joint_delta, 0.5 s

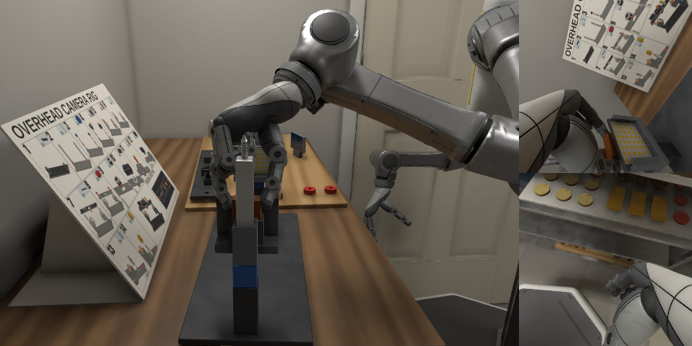R joints 2 14 -33 97 -155 86 -162, 300 -20 556, -62 1 -78, 73 36 -58, 104, tips 9 -10 133, 25 112 135, 7 113 135, -11 113 131. L joints -29 60 43 113 27 -84 10, 279 834 980, -30 49 -82, -84 -54 -2, 19, tips 14 -24 134, 17 -70 135, 7 -49 67, -11 -47 60. Torso joints 671. Base. Camera 7 1220 1177, 51 -79 -33, -84 -54 0

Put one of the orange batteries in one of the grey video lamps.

Rt500500500i500500500r500500500 L501495493499494505501485t502479495i503522493m500500500r500501500 B500500500
